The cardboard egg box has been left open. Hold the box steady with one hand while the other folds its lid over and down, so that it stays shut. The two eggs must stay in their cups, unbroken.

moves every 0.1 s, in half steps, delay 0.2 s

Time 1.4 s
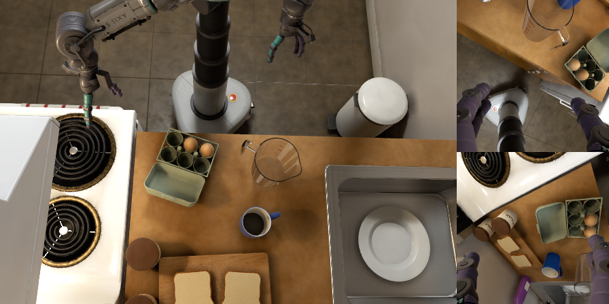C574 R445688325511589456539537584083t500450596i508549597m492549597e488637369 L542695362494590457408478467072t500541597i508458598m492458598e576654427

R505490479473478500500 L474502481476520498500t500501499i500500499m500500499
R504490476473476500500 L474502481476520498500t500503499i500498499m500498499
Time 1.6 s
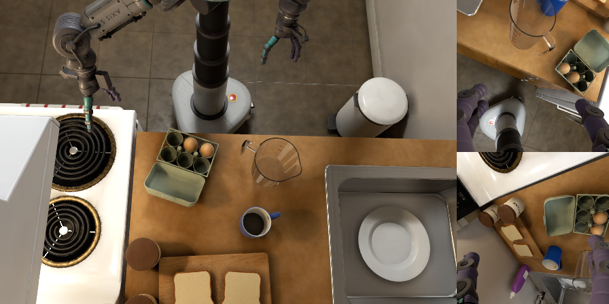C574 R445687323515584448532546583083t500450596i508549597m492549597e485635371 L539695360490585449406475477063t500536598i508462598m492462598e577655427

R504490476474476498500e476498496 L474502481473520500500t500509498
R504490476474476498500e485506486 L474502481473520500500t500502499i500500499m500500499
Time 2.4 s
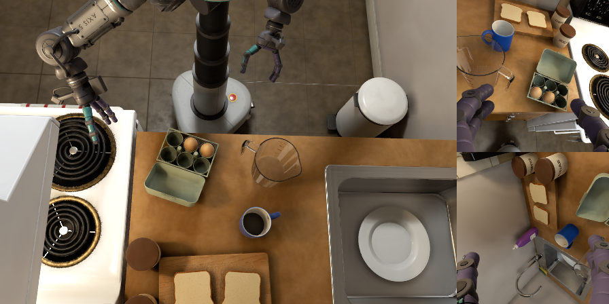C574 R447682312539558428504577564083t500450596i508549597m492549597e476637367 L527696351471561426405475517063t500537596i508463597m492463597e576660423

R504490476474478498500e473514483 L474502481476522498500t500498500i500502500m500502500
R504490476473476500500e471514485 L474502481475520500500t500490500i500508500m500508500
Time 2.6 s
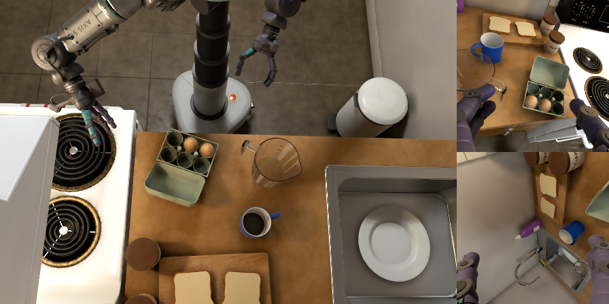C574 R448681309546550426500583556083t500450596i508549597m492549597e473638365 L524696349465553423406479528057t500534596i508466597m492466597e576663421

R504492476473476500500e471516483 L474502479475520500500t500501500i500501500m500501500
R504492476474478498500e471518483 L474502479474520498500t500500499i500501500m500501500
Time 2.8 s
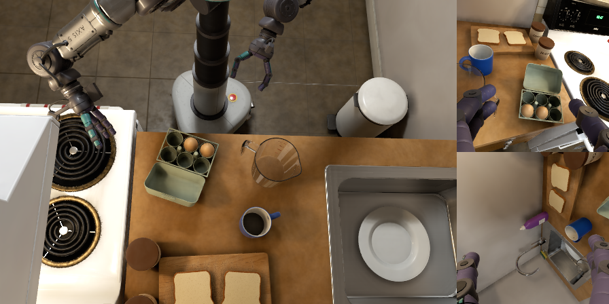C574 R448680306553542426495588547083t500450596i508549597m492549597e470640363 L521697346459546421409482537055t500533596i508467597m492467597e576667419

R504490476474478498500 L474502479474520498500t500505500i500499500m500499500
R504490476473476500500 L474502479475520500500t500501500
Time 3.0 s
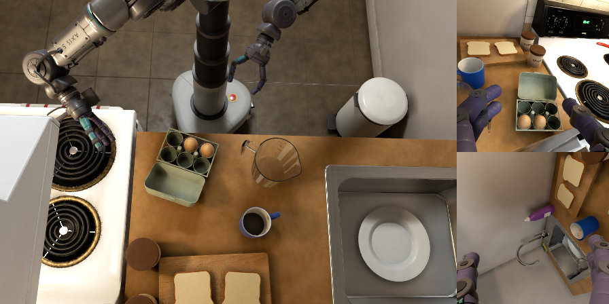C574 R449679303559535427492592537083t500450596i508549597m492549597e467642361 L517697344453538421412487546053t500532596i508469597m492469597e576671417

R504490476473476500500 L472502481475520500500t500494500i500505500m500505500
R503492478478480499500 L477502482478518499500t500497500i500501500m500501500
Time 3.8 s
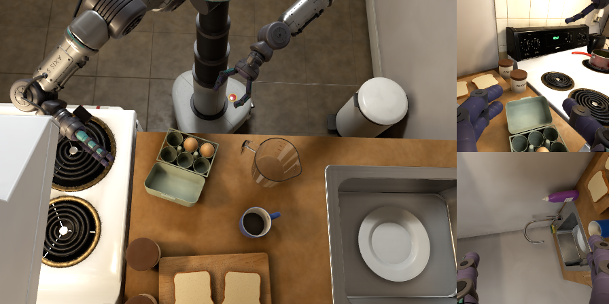C574 R450676297574517435487599511083t500450596i508549597m492549597e458648358 L510697338438521424422500563050t500531596i508470597m492470597e572681413

R500502500 L500502502
R500508500e500508500 L500508502e500510500
R500516500e500518502 L500518500e500518500
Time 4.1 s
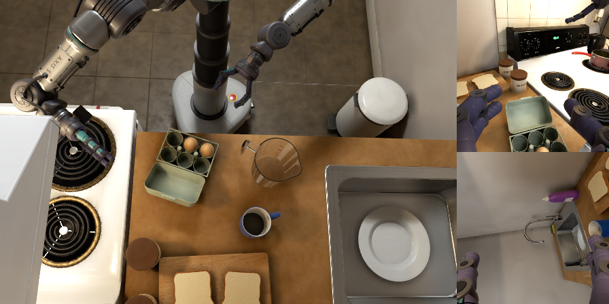C574 R450677297574517435487599511083t500450596i508549597m492549597e458648358 L510697339438521424422500563050t500531596i508470597m492470597e573682413

R500524502e501526502 L502526500e500524500
R500532502e502534500 L500532500e500532500
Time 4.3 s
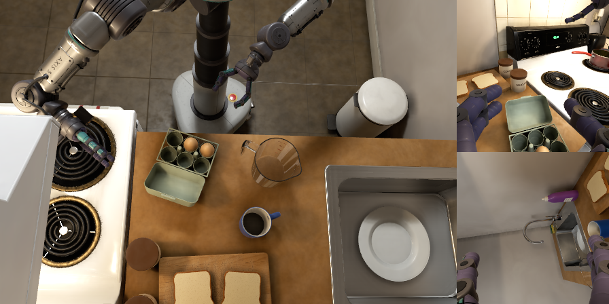C574 R450679297574517435487599511083t500450596i508549597m492549597e457650358 L510700338439521424422500563050t500531596i508470597m492470597e573684413

R500540500e500540500 L500540500e500540500
R500548500e500542498 L500546500e500548500
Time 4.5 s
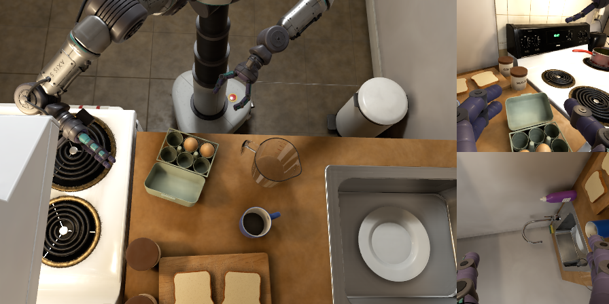C574 R450682297574517435487599511083t500450596i508549597m492549597e458654358 L510703338438521424422500563050t500531596i508470597m492470597e573687413

R500548500e500542498 L500548502e502548500
R500544500e500540500 L500544502e500544500
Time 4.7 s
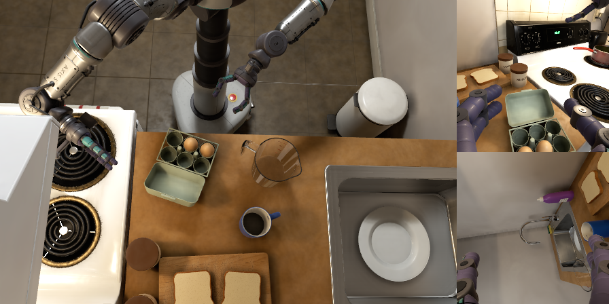C574 R450688297574517435487599511083t500450596i508549597m492549597e457658357 L510709338438521424422500563050t500531596i508470597m492470597e573693413

R500540502e500538500 L500540500e500542500
R500536502e502536500 L500536500e500536500
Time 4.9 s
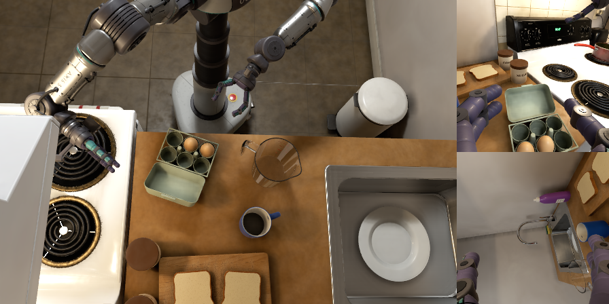C574 R450693297574517435487599511083t500450596i508549597m492549597e457663357 L510714339439521424422500563050t500531596i508470597m492470597e573698413

R500532500e501536502 L500534500e500534500
R500536500e501538502 L500536502e500538500
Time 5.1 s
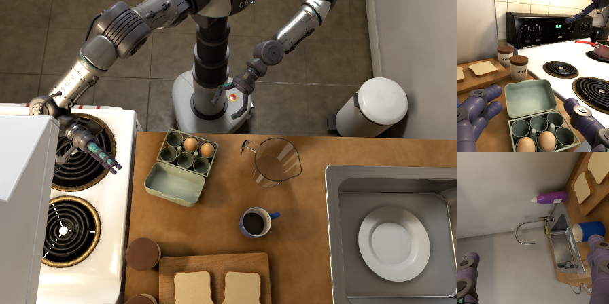C574 R450697297574517435487599511083t500450596i508549597m492549597e457667357 L510718338439521424422500563050t500531596i508470597m492470597e573702413

R500540502e500540500 L500540502e500542500
R500540502e500538500 L500540500e500540500
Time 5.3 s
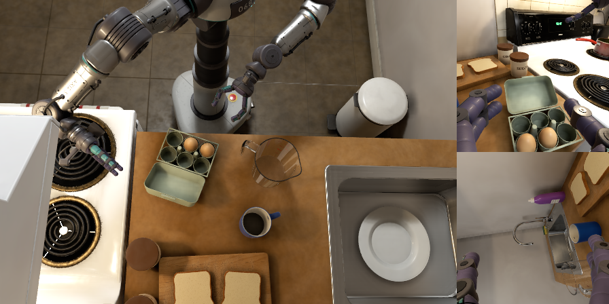C574 R450701297574517435487599511083t500450596i508549597m492549597e457672357 L510722339439521424422500563050t500531596i508470597m492470597e573706413

R500536500e500536500 L500536500e500536500
R500536500e500536500 L500536500e500536500
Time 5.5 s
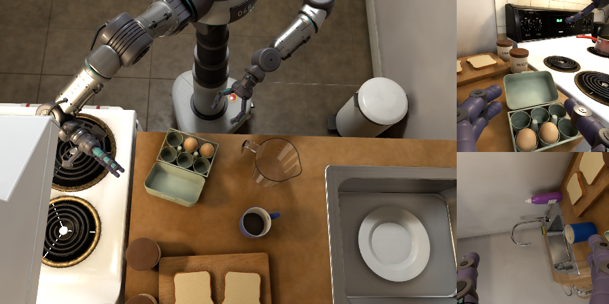C574 R450706297574517435487599511083t500450596i508549597m492549597e457676357 L510727338439521424422500563050t500531596i508470597m492470597e573711413

R500536500e502536500 L502536500e500536500
R500532500e501536502 L500532502e500534500
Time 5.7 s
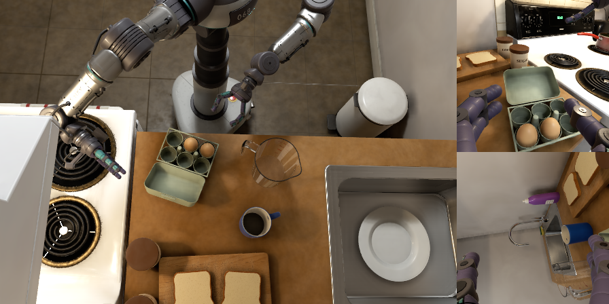C574 R450710297574517435487599511083t500450596i508549597m492549597e457680357 L510731338439521424422500563050t500531596i508470597m492470597e573715413

R500536500e501538502 L500536502e500536500
R500542502e500540500 L500542500e500542500
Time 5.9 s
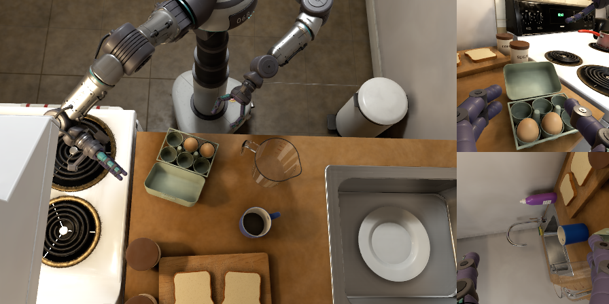C574 R450714297574517435487599511083t500450596i508549597m492549597e457684357 L510735339439521424422500563050t500531596i508470597m492470597e573719413

R500540502e502538500 L500538500e500540500
R500534500e502536500 L500534500e500536500
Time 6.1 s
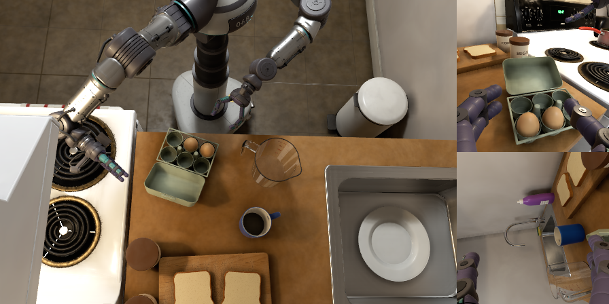C574 R450719297574517435487599511083t500450596i508549597m492549597e457689357 L510740338439521424422500563050t500531596i508470597m492470597e573724413

R500532500e501536502 L500534500e500534500
R500540500e500538500 L500540500e500540500
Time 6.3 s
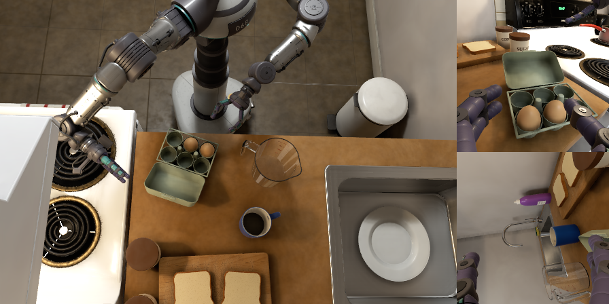C574 R450723297574517435487599511083t500450596i508549597m492549597e457693357 L510743338439521424422500563050t500531596i508470597m492470597e573728413

R500538500e500536500 L500538502e500538500
R500532500e501534502 L500532502e500532500
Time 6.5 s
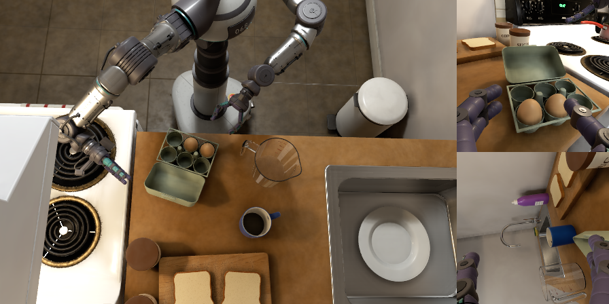C574 R450727297574517435487599511083t500450596i508549597m492549597e457697357 L510748338438521424422500563050t500531596i508470597m492470597e573732413

R501534502e501536502 L502534500e500536500
R500540502e502540500 L500540500e500542500
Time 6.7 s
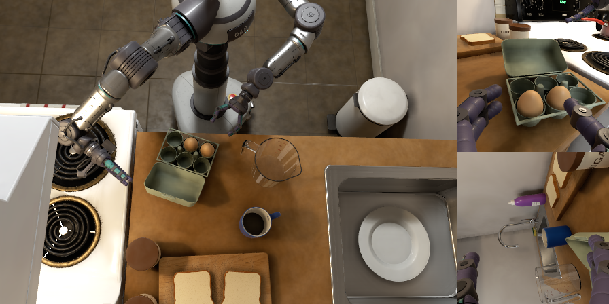C574 R450731297574517435487599511083t500450596i508549597m492549597e457701357 L510752339439521424422500563050t500531596i508470597m492470597e573736413

R500540500e500540500 L500540500e500540500
R500538500e500538500 L500538500e500536500
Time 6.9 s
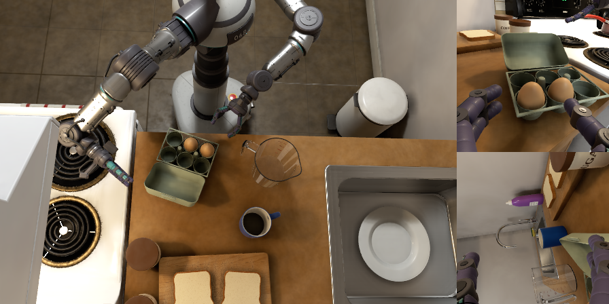C574 R450735297574517435487599511083t500450596i508549597m492549597e457705357 L510756338439521424422500563050t500531596i508470597m492470597e573740413

R500536500e502536500 L500536500e500536500
R500532500e501534502 L500532502e500534500
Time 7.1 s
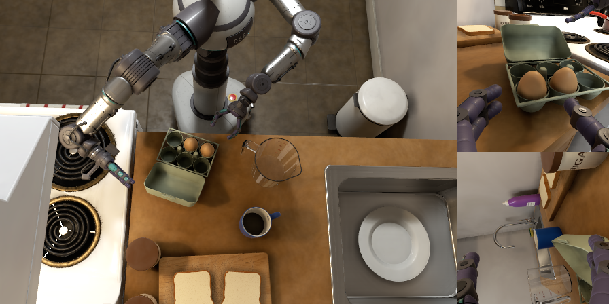C574 R450740297574517435487599511083t500450596i508549597m492549597e457710357 L510760338439521424422500563050t500531596i508470597m492470597e573744413

R500524502e503532505 L500524502e500526500
R500516502e503524503 L500516500e500516500
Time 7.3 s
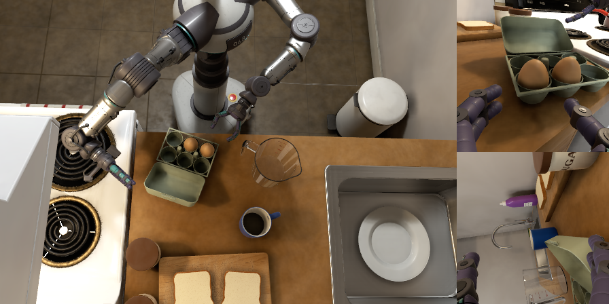C574 R450743297574517435487599511083t500450596i508549597m492549597e457714357 L510764338439521424422500563050t500531596i508470597m492470597e573748413

Re502510500
L500502500
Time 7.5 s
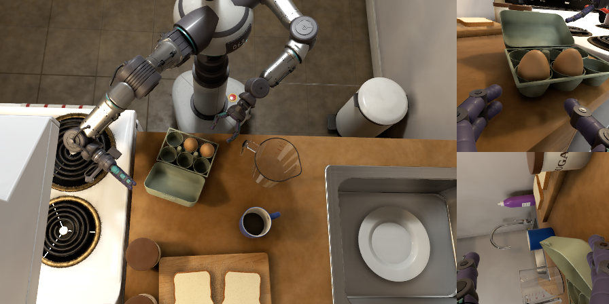C574 R450745297574517435487599511083t500450596i508549597m492549597e458717358 L510766339438521424422500563050t500531596i508470597m492470597e573750413

hold
hold
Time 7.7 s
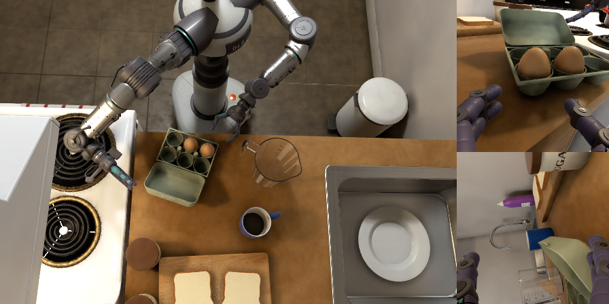C574 R450745297574517435487599511083t500450596i508549597m492549597e458717358 L510766338438521424422500563050t500531596i508470597m492470597e572750413

R505530497 L483516477500494500500
R512554495 L465528457500488500500
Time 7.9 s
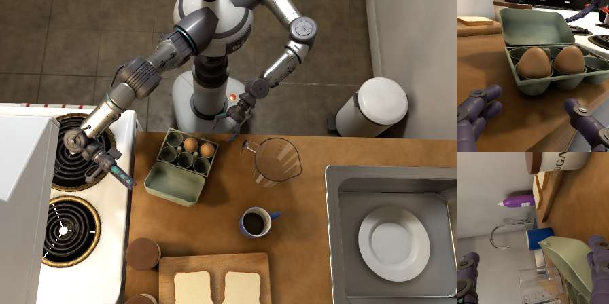C574 R450745297574517435487599511083t500450596i508549597m492549597e458717358 L510766338439521424422500563050t500531596i508470597m492470597e572750413

R517548490500502500500 L465522457
R527532488 L477510468
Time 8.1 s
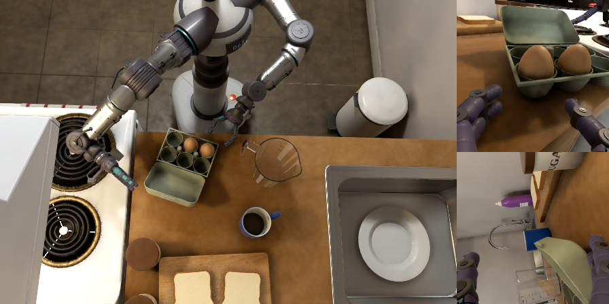C574 R451751296574517435487599511083t500450596i508549597m492549597e458719356 L506769334442521421420500559050t500531596i508470597m492470597e567754410

R541518485 L485502478
R548510480 L489500485
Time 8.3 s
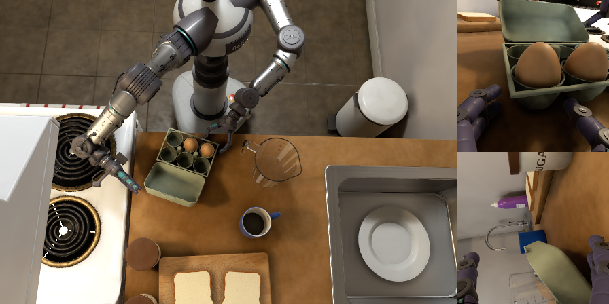C574 R454755295574517435487599511083t500450596i508549597m492549597e459720355 L504771330443521421419500559050t500531596i508470597m492470597e562754408

R532504487 L494500492
hold
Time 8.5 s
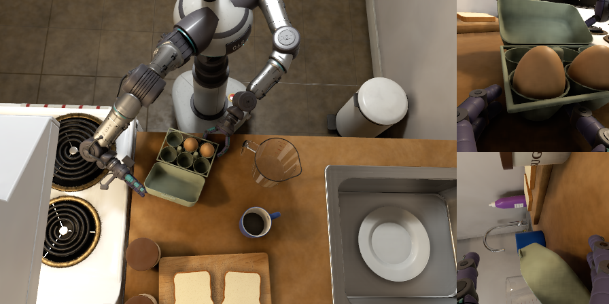C574 R459756293574517435487599511083t500450596i508549597m492549597e462720354 L502771328443521421419500559050t500531596i508470597m492470597e559754407

hold
R500500502 Lt500498500i500501500m500501500
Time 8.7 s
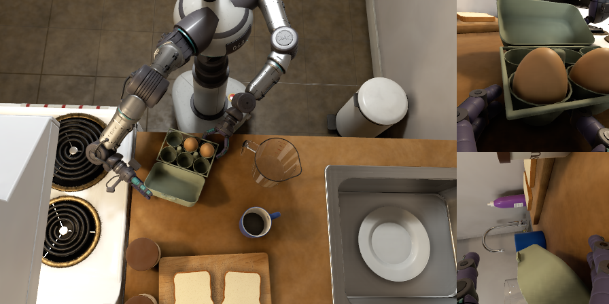C574 R461757292574517435487599511083t500450596i508549597m492549597e462720354 L502771328443521421419500559050t500531596i508470597m492470597e558754407

Lt500495500i500505500m500505500
Lt500492500i500508500m500508500
Lt500501500i500511500m500511500
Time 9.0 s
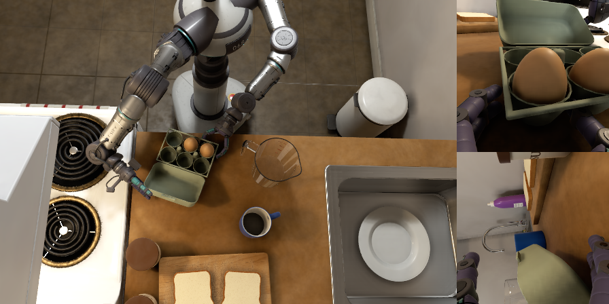C574 R461757292574517435487599511083t500450596i508549597m492549597e462720354 L502771328443521421419500559049t500531596i508470597m492470597e558754407

Lt500500499i500503500
Lt500495499i500503499m500501499
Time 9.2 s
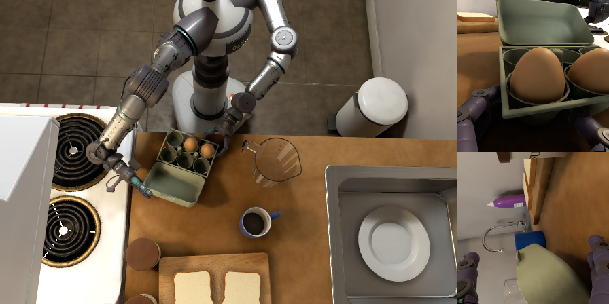C574 R461757292574517435487599511083t500450596i508549597m492549597e462720354 L502771328443521421419500559043t500528596i508474597m492475597e558754407

Lt500487498i500503499m500501499
Lt500484498i500505499m500502499
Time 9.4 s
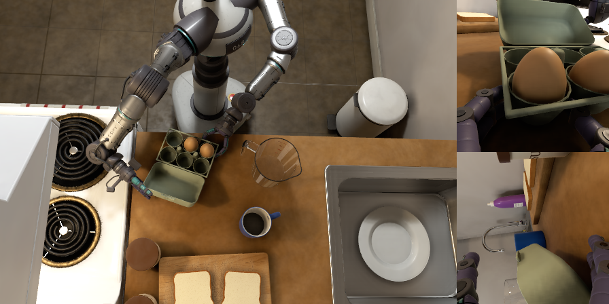C574 R461757292574517435487599511083t500450596i508549597m492549597e462720354 L502771328443521421419500559043t500531596i508476597m492478597e558754407

Li500508499m500505499
Li500512498m500509498
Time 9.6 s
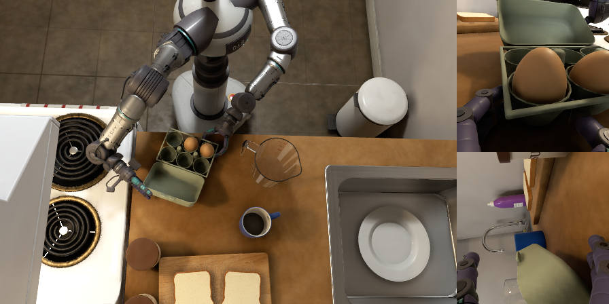C574 R461757292574517435487599511083t500450596i508549597m492549597e462720354 L502771328443521421419500559041t500527596i508474597m492476597e558754407

Lm500510498
hold
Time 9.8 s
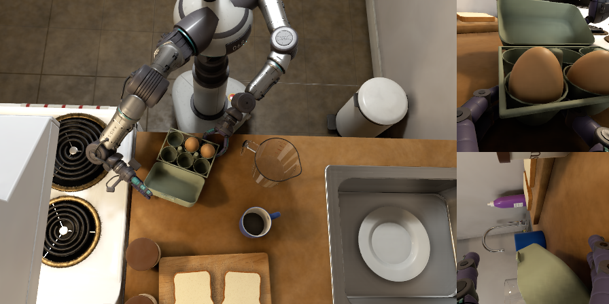C574 R461757292574517435487599511083t500450596i508549597m492549597e462720354 L502771328443521421419500559040t500526596i508474597m492476596e558754407

Lm500509499
R500498500
R504486499
R507474497502500500500
R510460500501498502500
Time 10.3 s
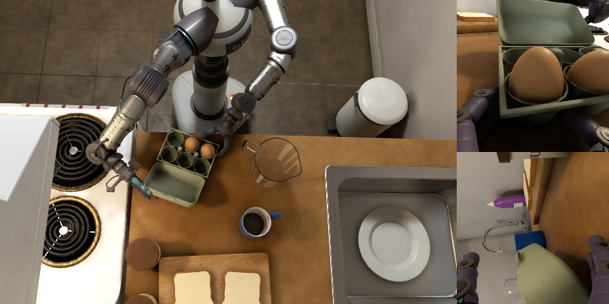C574 R461756292574517435487599511083t500450596i508549597m492549597e463719354 L502771328443521421419500559040t500526596i508474597m492476597e558754407

R515446506501496502500
R518434519501496502500
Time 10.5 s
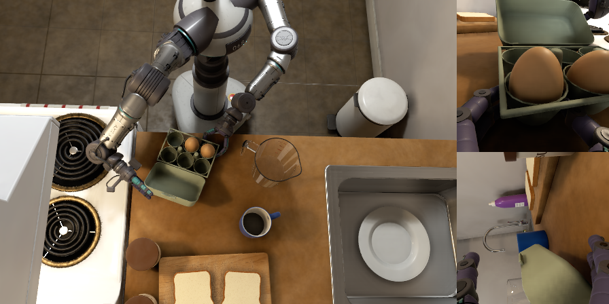C574 R462753292574518435487598512083t500450596i508549597m492549597e464717355 L502771328443521421419500559040t500526596i508474597m492476597e558754407

R518426535503496503500
R523430551505496505500
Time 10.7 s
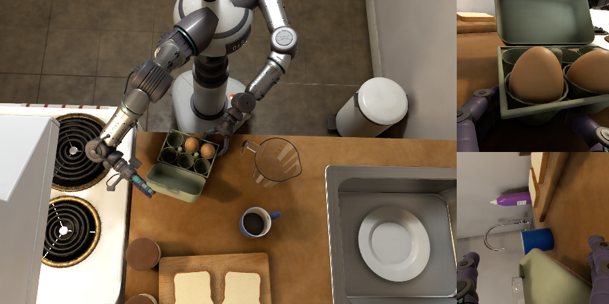C574 R464746293575519436485598512083t500450596i508549597m492549597e467713358 L502771328443521421419500559040t500526596i508474597m492476597e558754407

R528442562504494507500
R535460570506494508500e540460559
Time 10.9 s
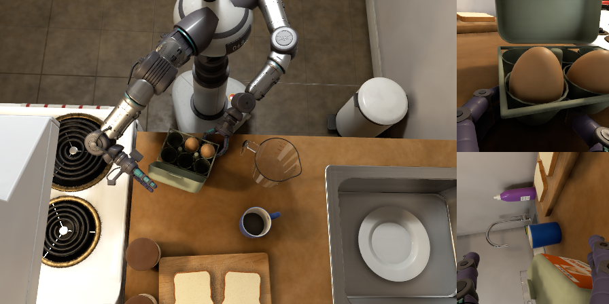C574 R466738297575521438484598514083t500450596i508549597m492549597e471708363 L502771328443521421419500559040t500526596i508474597m492476597e558754407

R540476575506496508500
R541494578506496508500
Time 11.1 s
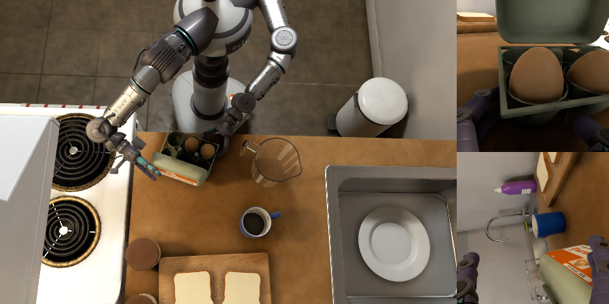C574 R469732305576525440480597515083t500450596i508549597m492549597e476704370 L502771328443521421419500559040t500526596i508474597m492476597e558754407

R542512576508494510500
R540528567508494510500
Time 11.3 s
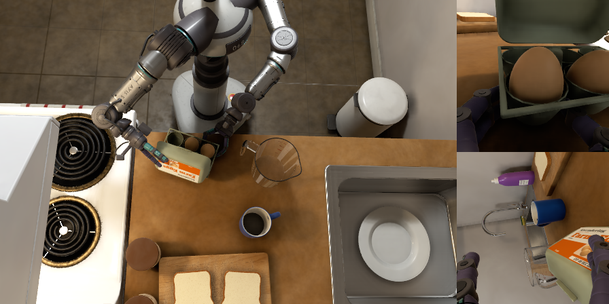C574 R474731313576528441477596517083t500450596i508549597m492549597e481701376 L502771328443521421419500559040t500526596i508474597m492476597e558754407

R535538560508494510500
R528544548506496510500
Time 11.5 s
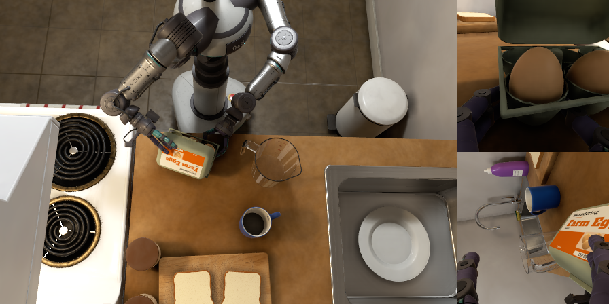C574 R478733321576533444473594520083t500450596i508549597m492549597e487700381 L502771328443521421419500559040t500526596i508474597m492476597e558754407

R518546535504496509500
R509536521
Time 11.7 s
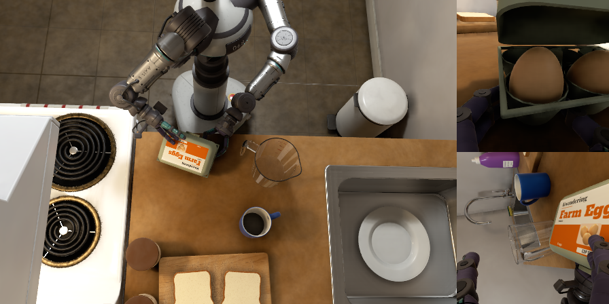C574 R482737328576537446470593522083t500450596i508549597m492549597e490700383 L502771328443521421419500559040t500526596i508474597m492476597e558754407

R504524511
R501512504502500500500
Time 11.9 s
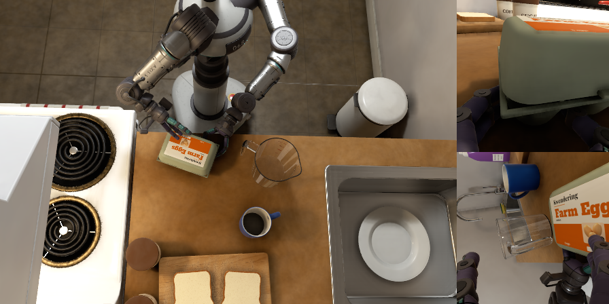C574 R484742331575540448466592522083t500450596i508549597m492549597e491700383 L502771328443521421419500559040t500526596i508474597m492476597e558754407

hold
hold
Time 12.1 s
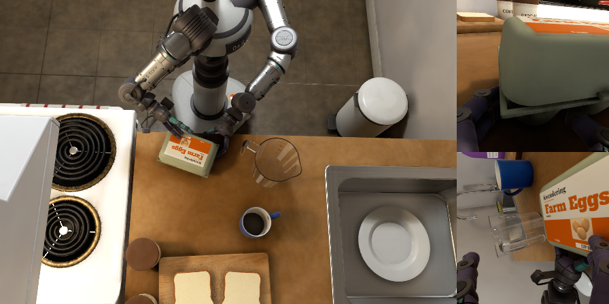C574 R484745332575540448466591523083t500450596i508548597m492548597e491700383 L502771328443521421419500559040t500526596i508474597m492476597e558754407

R500492500i500503499m500503499 Lt500491499i500509499m500507499
R500484500 Lt500497500i500503500m500502500
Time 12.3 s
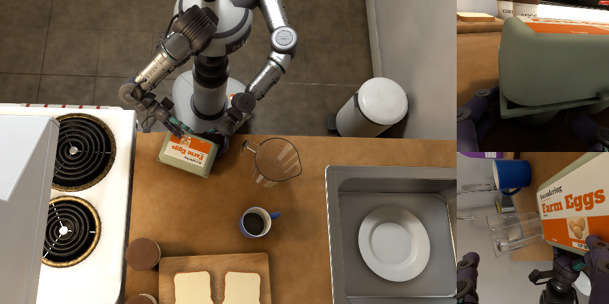C574 R484745332575541448466591523083t500450596i508547598m492547598e491700383 L502771328443521421419500559040t500526596i508474597m492476597e558754407

R496474501 Lt500501500i500499500m500499500
R491466502
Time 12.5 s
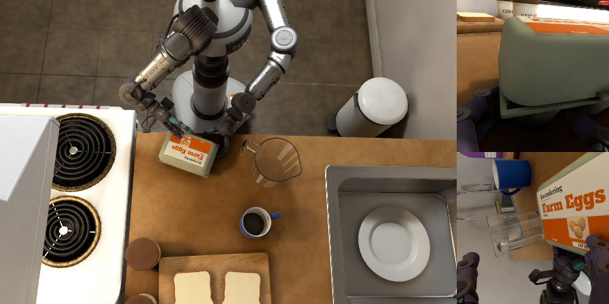C574 R484744332575541448466591523083t500450596i508549597m492549597e492700384 L502771328443521421419500559041t500527596i508474597m492476597e558754407

R484462507i500499500m500499500 Lt500501500i500499500m500499500
R475462509 L501500502i500499500m500499500
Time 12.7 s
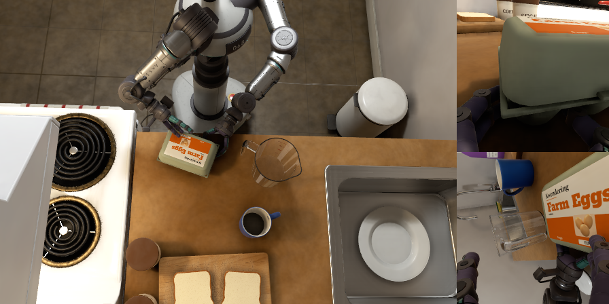C574 R483741332575541448466591523083t500450596i508550597m492550597e491700385 L502771328443521421419500559043t500528596i508473597m492475597e558754407

R467464511 L508500510t500502500i500498500m500497500
R462470514 L515498522m500498500
